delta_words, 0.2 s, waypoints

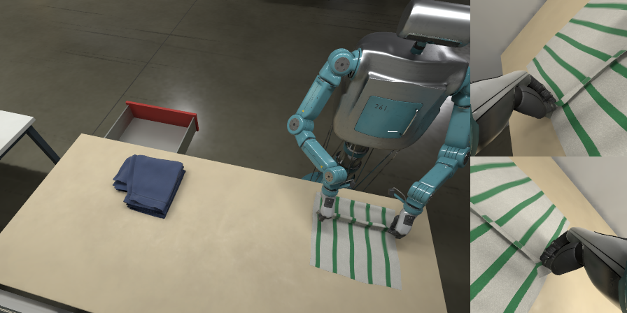R 399 1090 507, 5 98 19, -25 20 -95, 0, tips 14 47 121, 22 52 125, 4 55 125. L 680 1090 436, 5 98 19, 25 -19 95, 0, tips 14 -44 123, 20 -55 125, 4 -51 123. Base. Camera 1951, 0 80 60, 100 -1 0

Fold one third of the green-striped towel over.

R left 2 down 5 near 5 tipaway 1t505522488i496481491m501490495 L left 1 down 5 near 5 tipaway 1t505474487i499521490m501507496 B500500500
